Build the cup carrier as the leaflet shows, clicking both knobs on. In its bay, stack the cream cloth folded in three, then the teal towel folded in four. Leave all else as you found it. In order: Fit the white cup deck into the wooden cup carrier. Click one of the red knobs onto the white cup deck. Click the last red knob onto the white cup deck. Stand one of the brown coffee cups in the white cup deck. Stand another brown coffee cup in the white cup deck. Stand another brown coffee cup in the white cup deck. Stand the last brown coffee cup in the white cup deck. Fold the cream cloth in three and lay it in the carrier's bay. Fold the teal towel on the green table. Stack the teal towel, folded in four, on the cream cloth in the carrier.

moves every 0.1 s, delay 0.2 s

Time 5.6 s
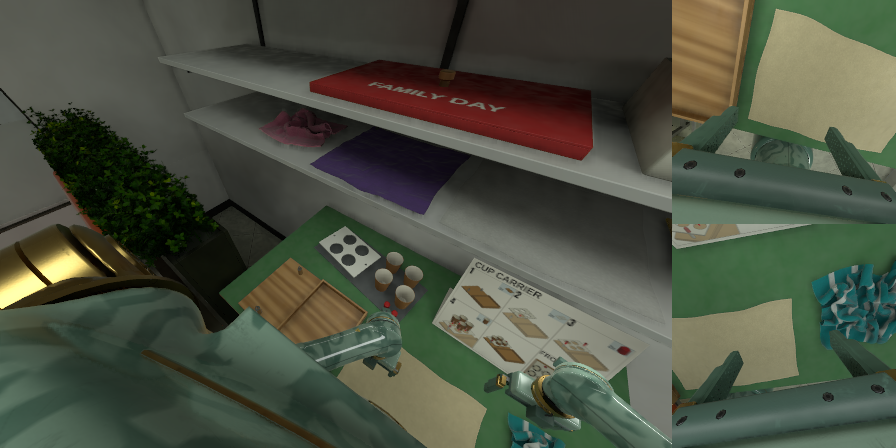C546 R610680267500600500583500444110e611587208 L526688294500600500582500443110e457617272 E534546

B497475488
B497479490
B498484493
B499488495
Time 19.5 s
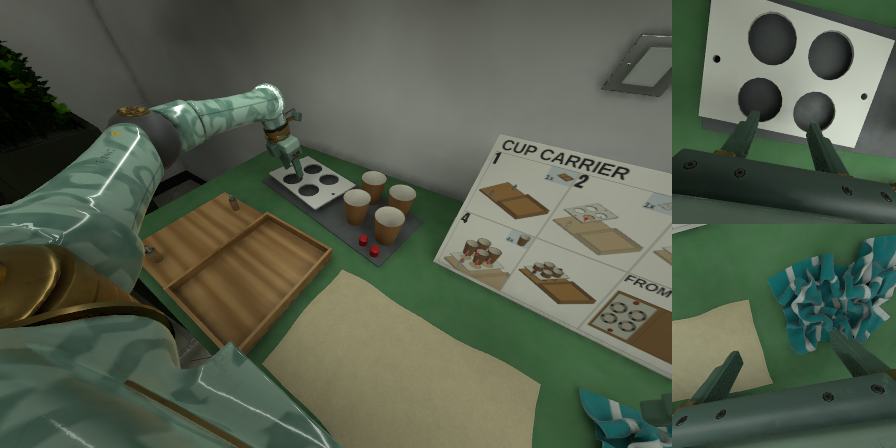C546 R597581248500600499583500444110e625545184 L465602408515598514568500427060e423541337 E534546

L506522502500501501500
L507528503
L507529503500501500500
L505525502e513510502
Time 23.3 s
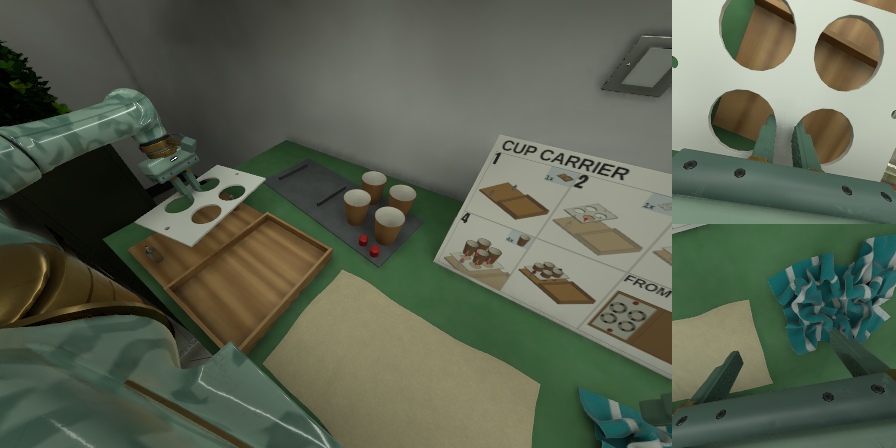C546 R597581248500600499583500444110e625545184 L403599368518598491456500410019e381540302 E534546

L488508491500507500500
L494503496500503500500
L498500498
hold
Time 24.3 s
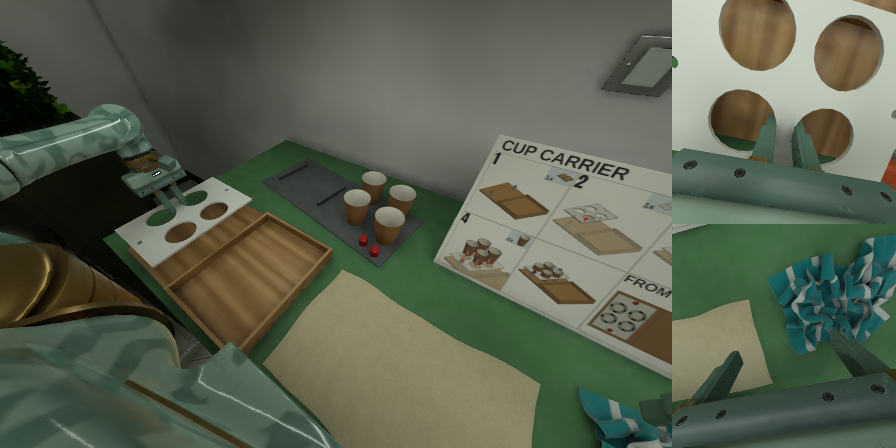C546 R597581248500600499583500444110e625545184 L395604363516598488442500418019e378541297 E534546

L501504500
L500505500499501499500
L500505500
L500505500
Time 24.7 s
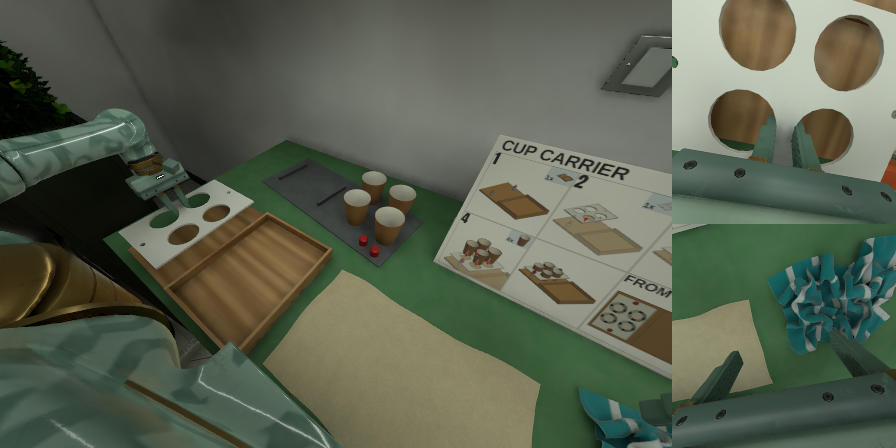C546 R597581248500600499583500444110e625545184 L395607363516598488442499418019e378541298 E534546

L500505500
L500505499
L500505499
L500505499
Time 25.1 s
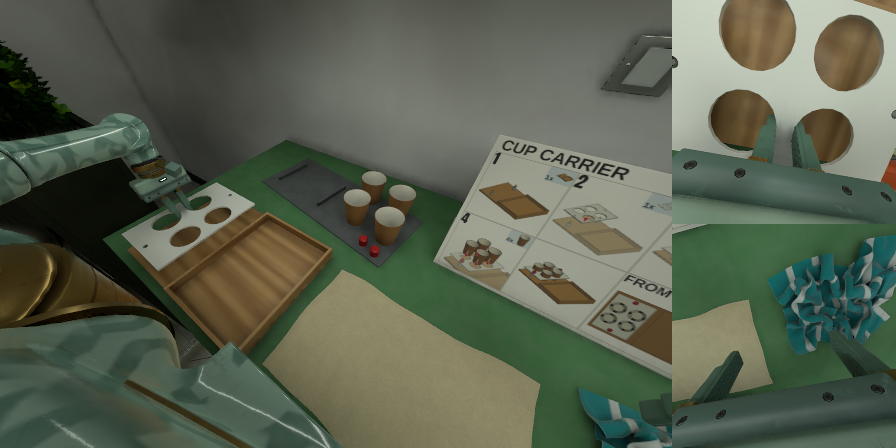C546 R597581248500600499583500444110e625545184 L395609363517598487442499419019e379541300 E534546

L500505500
L500505500500500500500
L500505499
L500499500500500500500
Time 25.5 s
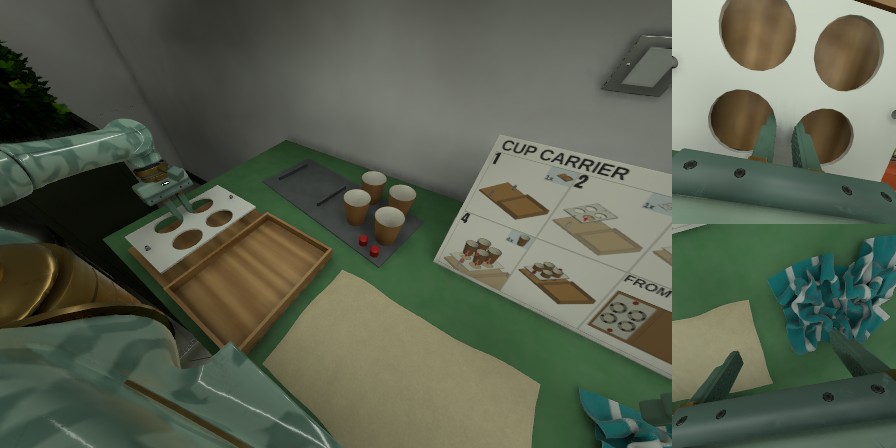C546 R597581248500600499583500444110e625545184 L395612363517598487442499419019e379541300 E534546

hold
hold
hold
L500499499
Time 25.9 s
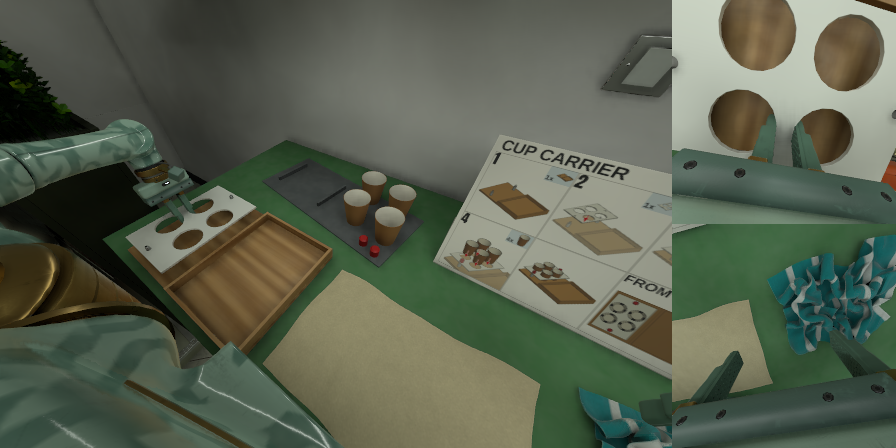C546 R597581248500600499583500444110e625545184 L396612363517598487441499419019e379541300 E534546

hold
L500499499500500500510
L500500499500500500507
L500500500500500500513
L500498500
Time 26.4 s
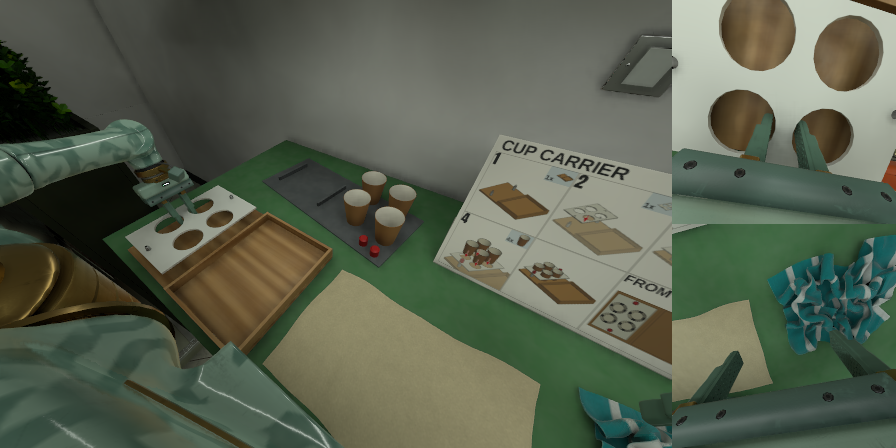C546 R597581248500600499583500444110e625545184 L395612363516598487442499419029e379541300 E534546

L499496500500500500522
L498489500
L498480502
L505475501500496500500
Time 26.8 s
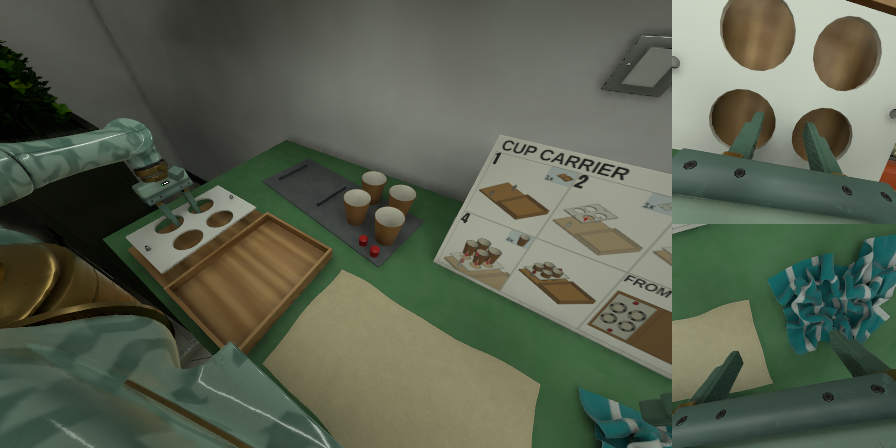C546 R597581248500600499583500444110e625545184 L395611363516598487442499419050e379541300 E534546

L516474498500490500500
L533479494500482499500
L550487490499476499500
L561494487499471499500
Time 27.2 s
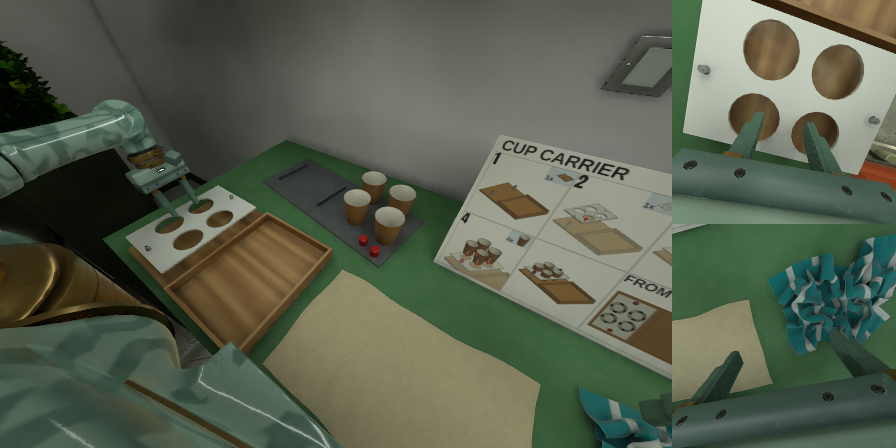C546 R597581248500600499583500444110e625545184 L399601363518598489450499414050e378540298 E534546

L566497485499469499500e499502499
L567498485500468498500
L567499485500468498500
L566501485500469498500
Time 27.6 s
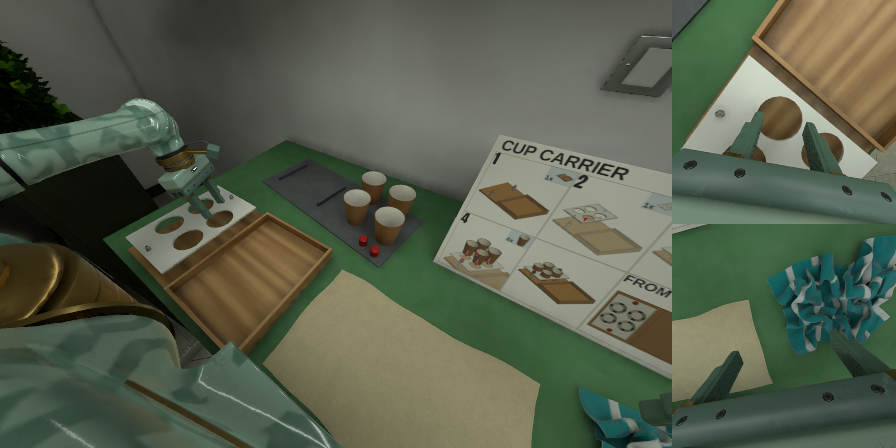C546 R597581248500600499583500444110e625546185 L425599358521598497489499401050e377539296 E534546

L567500486500469498500
L567500485500468498500
L566500485500468498500
L565500485501469498500
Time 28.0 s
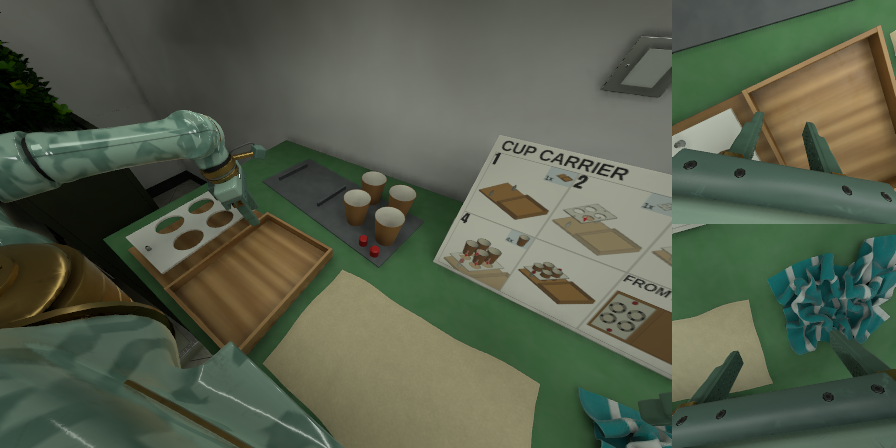C546 R597581248500600499583500444110e625546185 L452599352521597508534500406050e381539303 E534546

L565500485501468498500
L565500485501468498500e557502548
L565500485500468499497e566500546
L564501485501468499500e575497540
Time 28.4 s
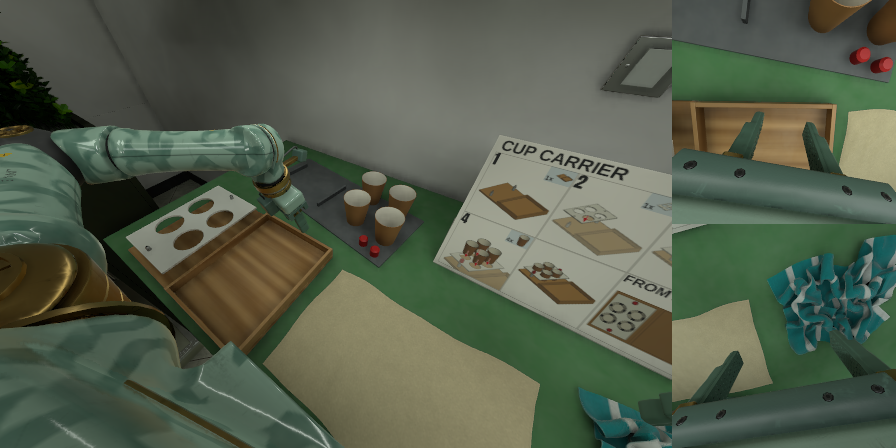C546 R597581248500600499583500444110e625545185 L479599346517597518572501430050e395541321 E534546

L563505483501468499500
L561509484501469499500
L558511485501471499500
L547511487501477499500
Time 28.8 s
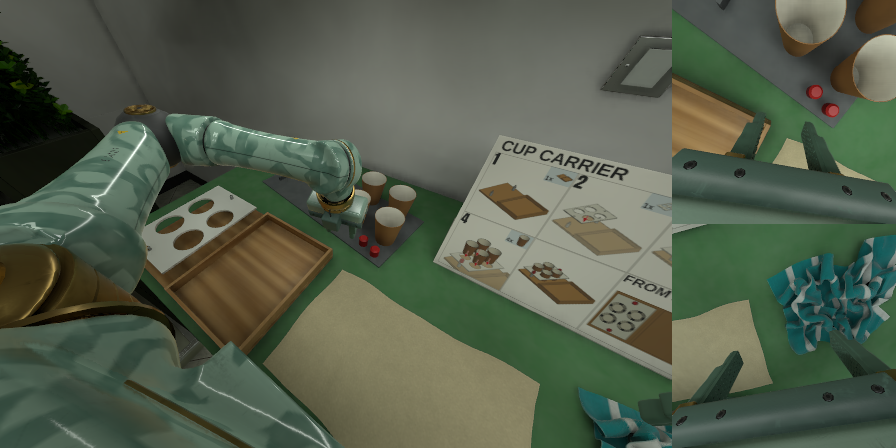C546 R597581248500600499583500444110e625546185 L506601340507596526595501469047e426541338 E534546

L532508491500484499500
L517504495500490499500
L506501498
L501500499
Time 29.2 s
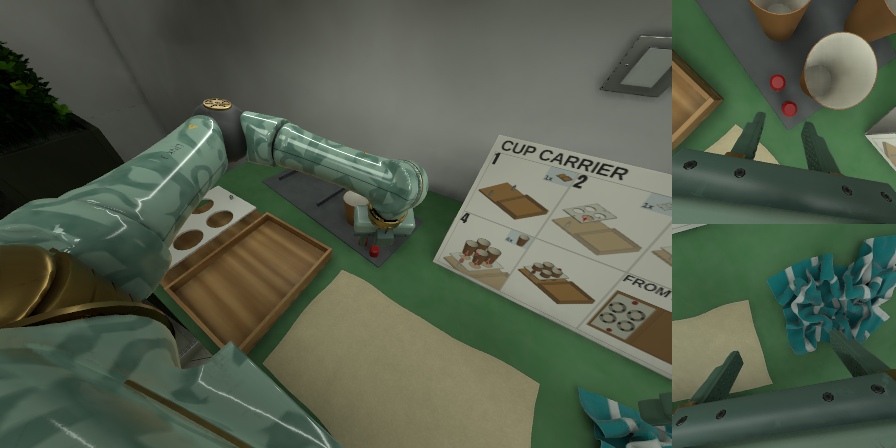C546 R597581248500600499583500444110e625546185 L523605336499596528600501498047e453539341 E534546

hold
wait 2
L500504502
L500510504
L500518507
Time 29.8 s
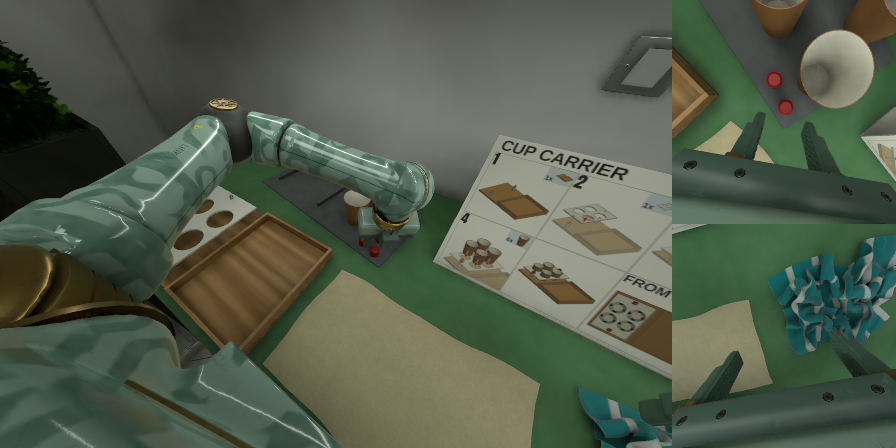C546 R597581248500600499583500444110e625546184 L524605335499596528600501500047e456539340 E534546

L500523508
L500524508
L500521506
L499515505
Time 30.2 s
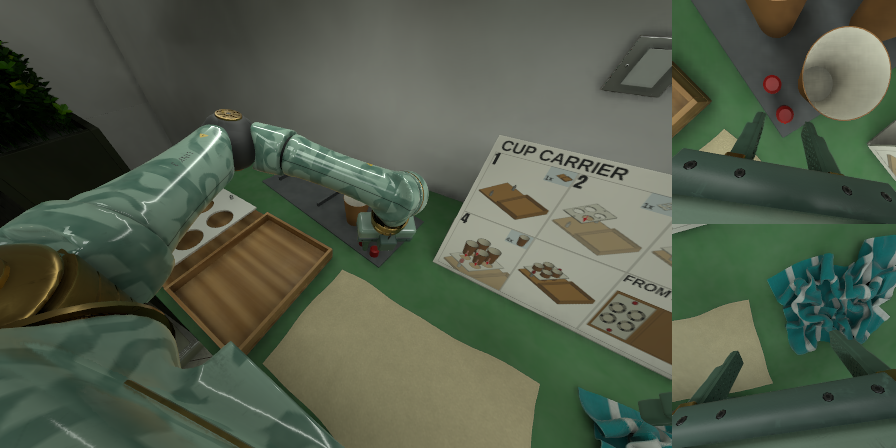C546 R597581248500600499583500444110e625546184 L524612338499596528600501500047e456544340 E534546

L499509503
L499504501
L500501500
hold
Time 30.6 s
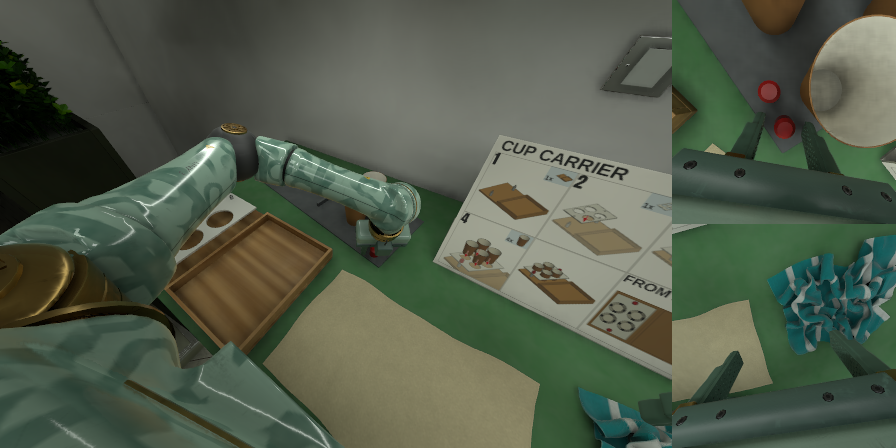C546 R597581248500600499583500444110e625546184 L524619340499596528600501500047e455549340 E534546

hold
L500499499500500500460
L500499499500500500460
L500500500500500500474
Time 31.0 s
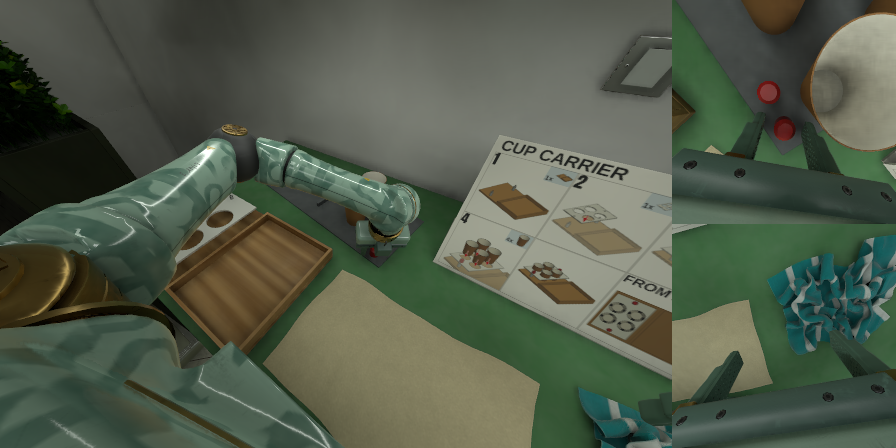C546 R597581248500600499583500444110e625546184 L524619340499596528600501500042e455549340 E534546

hold
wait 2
L499494498
L498486497
L492476498
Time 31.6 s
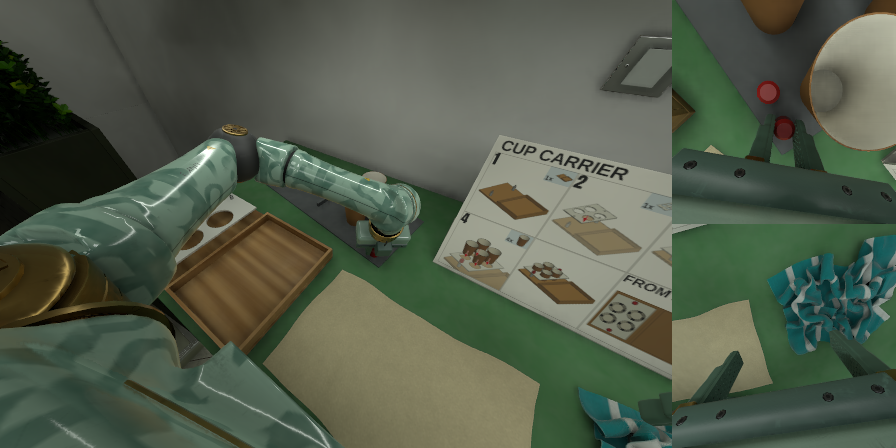C546 R597581248500600499583500444110e625546185 L524619340499596528600501500023e456549340 E534546

L483468500
L471463508500501500500
L460463515
L451468519500501500500
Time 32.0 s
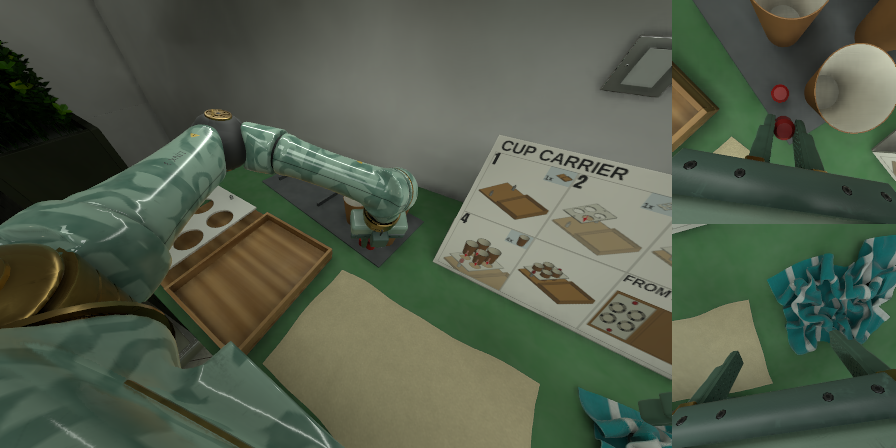C546 R597581248500600499583500444110e625546185 L519608340500596528600500500023e451543341 E534546

L446474522500502500500
L442484524
L440492525500501501500
L439497525500501501500
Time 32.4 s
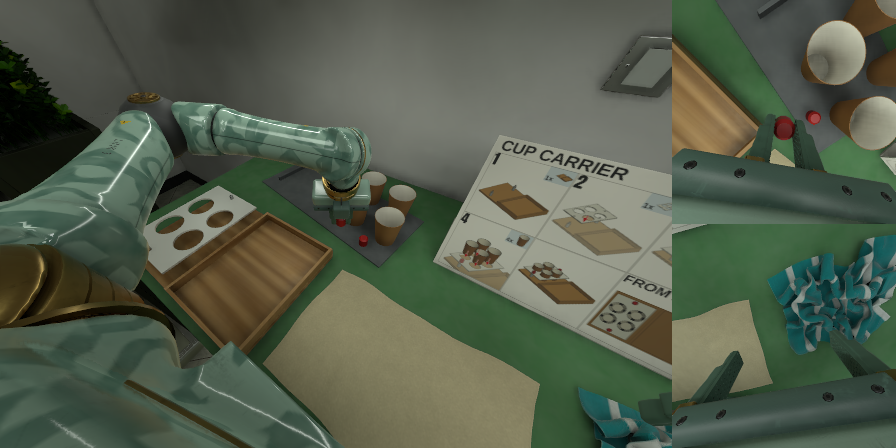C546 R597581248500600499583500444110e625546184 L499596348501596528600499497023e430537339 E534546

L438499525500502501500
L438500526
L438500526500501500500
L438499526500501500500
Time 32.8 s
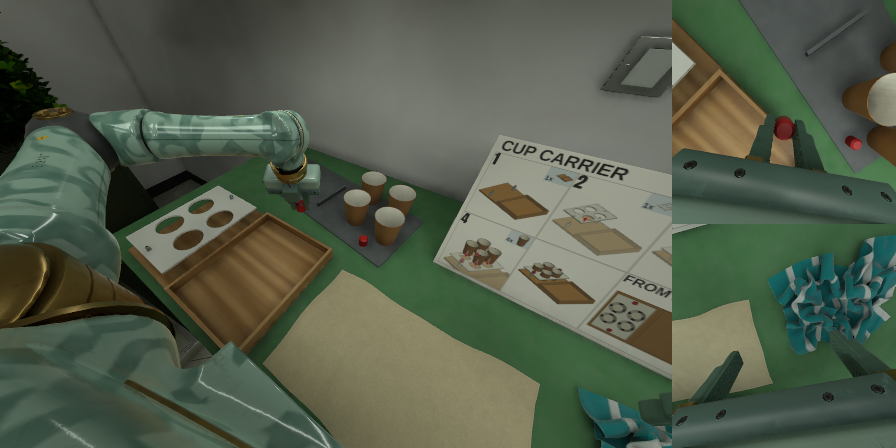C546 R597581248500600499583500444110e625546184 L474595359501596528600500495023e405538328 E534546

L438499525501502501500
L439501525501502501500
L440502524
L442504523500502500500
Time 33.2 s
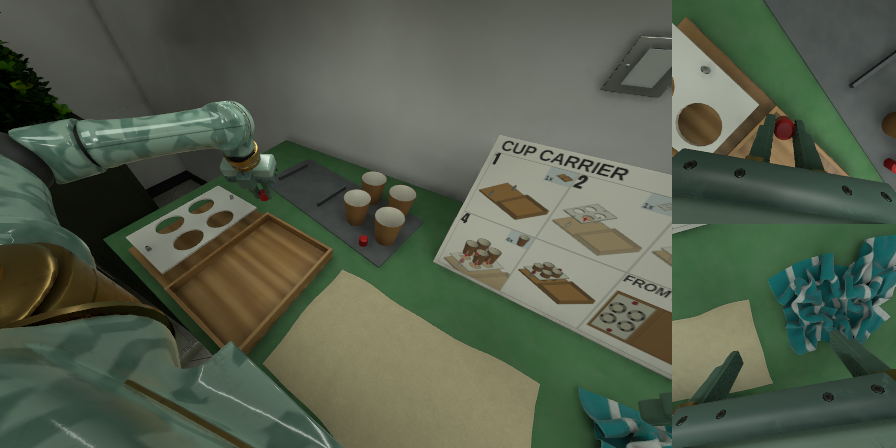C546 R597581248500600499583500444110e625546184 L448595370502596528600500493023e389540314 E534546

L447504522
L460503517e493503490
L474502511501501501500e496503495
L488501505e498502498
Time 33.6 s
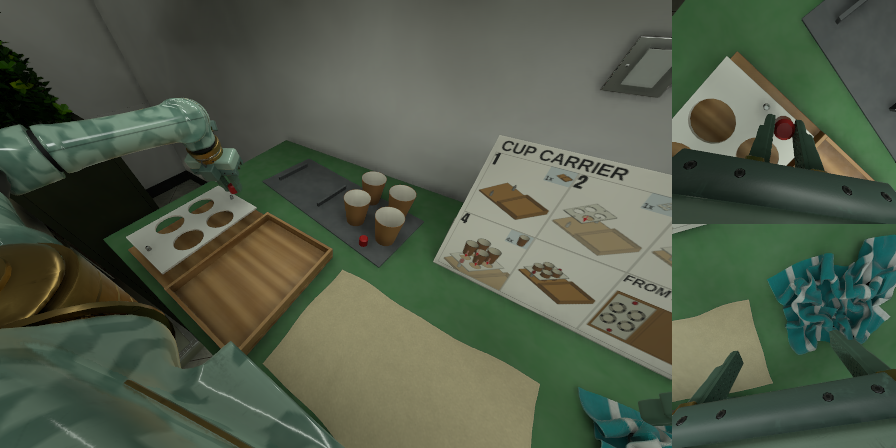C546 R597581248500600500583500444110e625546184 L425597379503596527600500491023e382539305 E534546

Le499499499
hold
hold
hold
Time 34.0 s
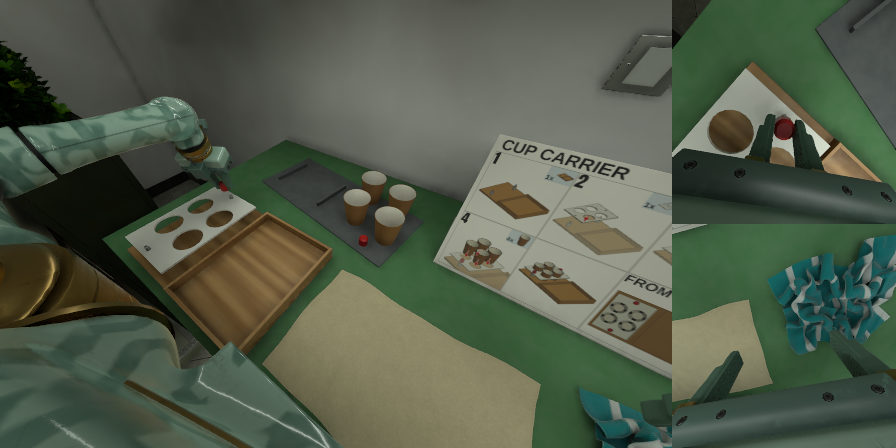C546 R597581248500600499583500444110e625545185 L421597381502596528599500490023e381540304 E534546

hold
L501504501
L502509502
L502513502
L501514502501500500500
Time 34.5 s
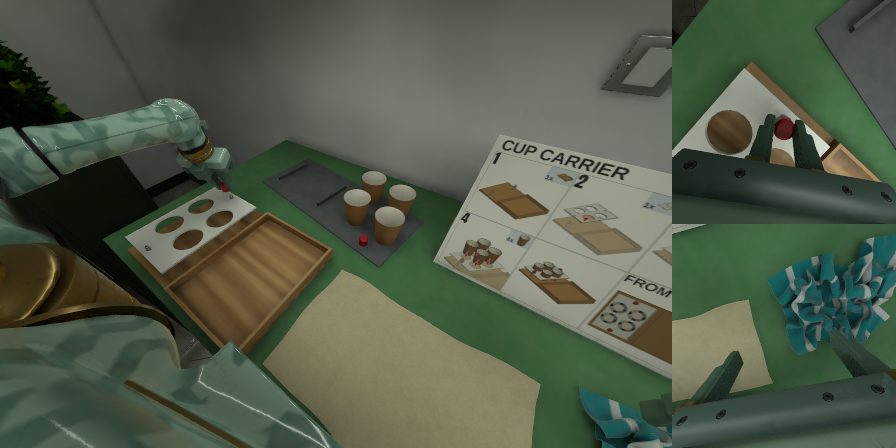C546 R597581248500600499583500444110e625545185 L421598381502596528600500490023e381540304 E534546

L500513501
L499510500
L500508499
L500508500
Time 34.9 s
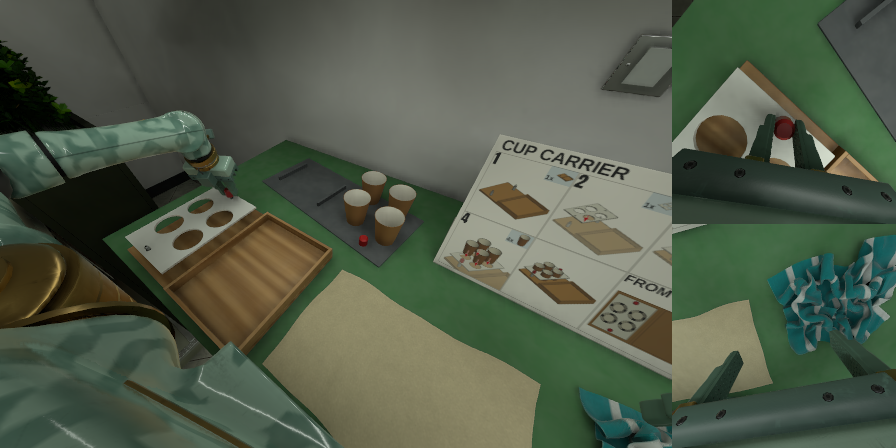C546 R597581248500600499583500444110e625545184 L421604382502596528599501490023e382540305 E534546

L500508500
L500509500
L500511500
L499513500
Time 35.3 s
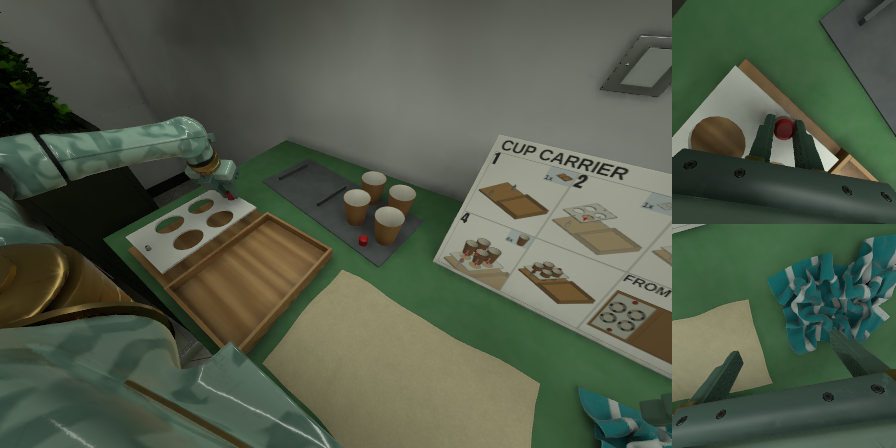C546 R597581248500600500583500444110e625545185 L421606383502596529600501490023e382540306 E534546

hold
hold
hold
L500509500
L500505500
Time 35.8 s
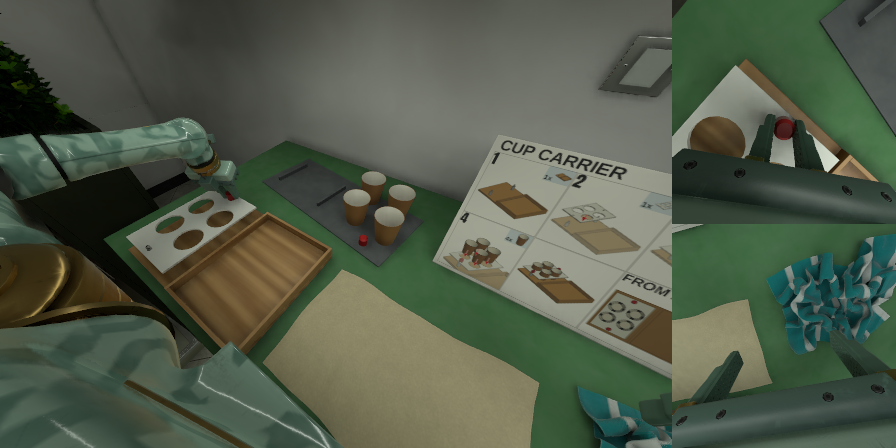C546 R597581248500600500583500444110e625546185 L421606383502595530600500490023e382540306 E534546

L500502500
L500499500
L500498500
hold
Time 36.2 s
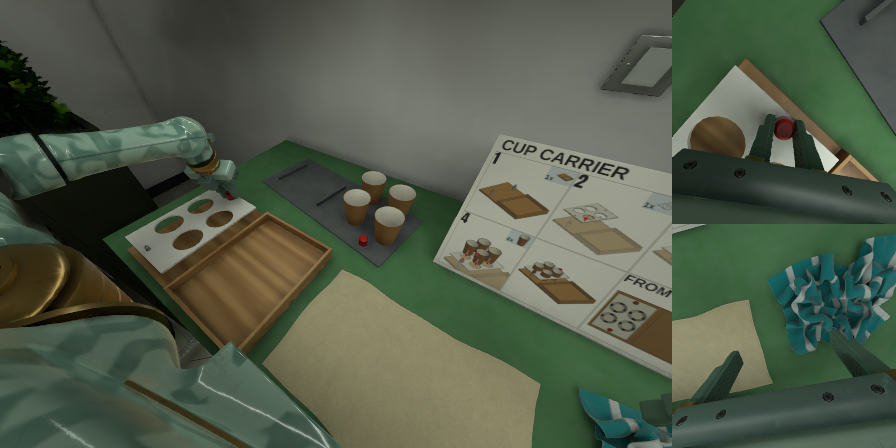C546 R597581248500600499583500444110e625545185 L421606382502596529600500490023e382540306 E534546

hold
L500498500500500500510
L500498500500500500506
hold
hold
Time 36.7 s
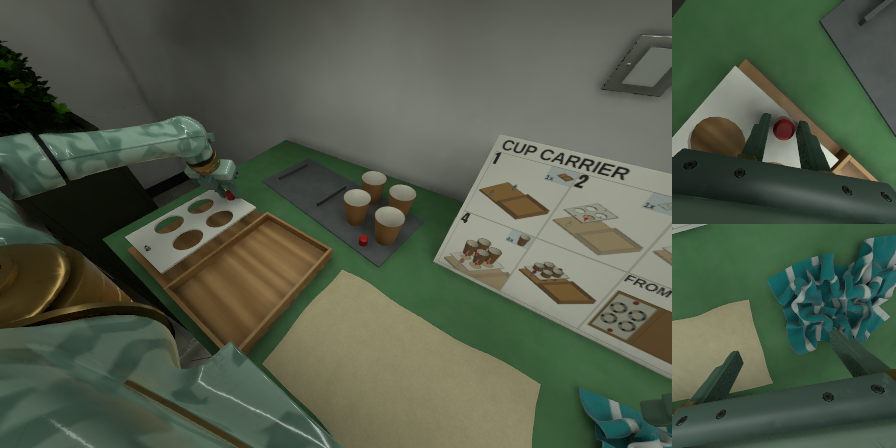C546 R597581248500600499583500444110e625545184 L421606382502596529600500490033e382540306 E534546

L500499499499500500515
L500496498
L500489496500500500506
L501480493
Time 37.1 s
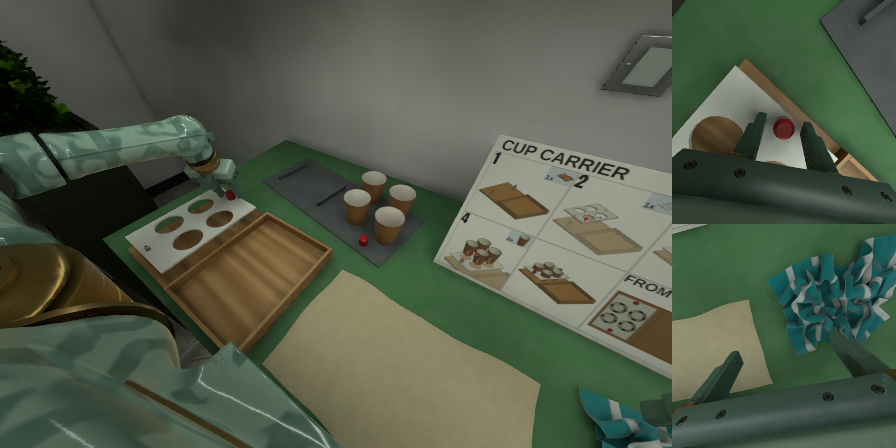C546 R597581248500600499583500444110e625545184 L421606382503596528600500490044e382540306 E534546

L509476489500502500500
L522478485500505500500
L538487481500508500500
L553497479500511500500
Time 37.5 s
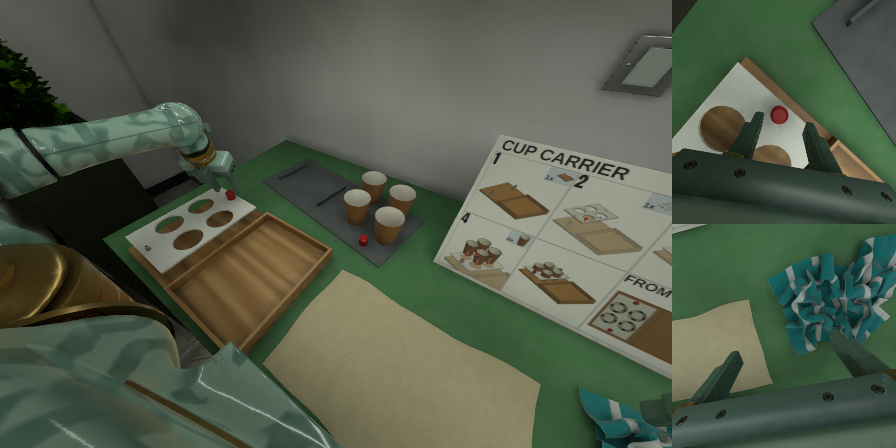C546 R597581248500600499583500444110e625545185 L424598379503596528599500488050e381539304 E534546

L562504478499514500500
L566507477499514500500
L567507477500514500500
L567505476500514500500e530501533
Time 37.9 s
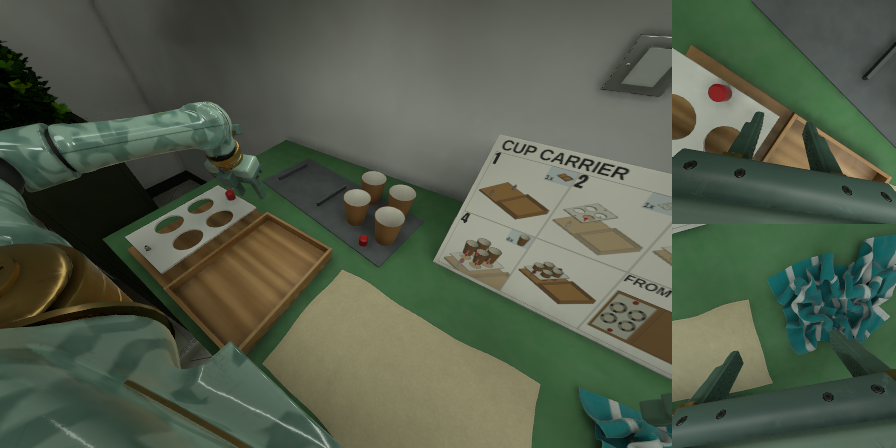C546 R597581248500600499583500444110e625545184 L446597370507596527596501472050e384539308 E534546

L567503476499515500500e536497534
L567500477500515500500
L566502476499514499497
L566505476499514499500
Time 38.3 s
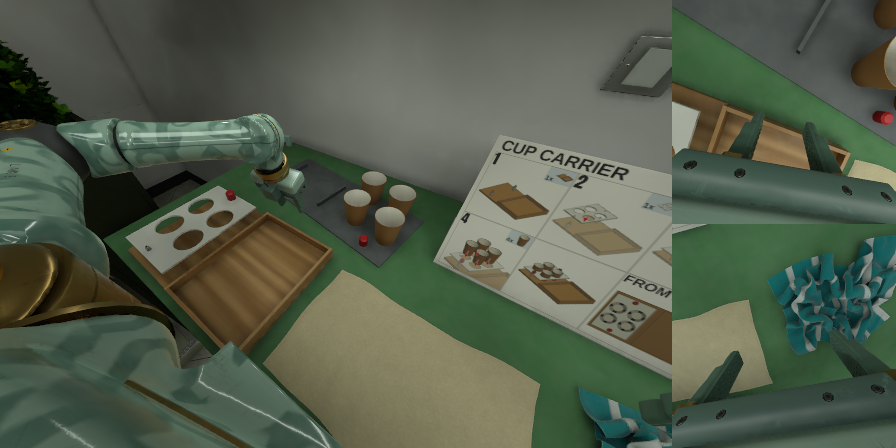C546 R597581248500600499583500444110e625546185 L474599360512596525588501453050e397540322 E534546

L564508477500514499500
L561511478500514500500e553503522
L551511482500511499500
L537509487500508499500
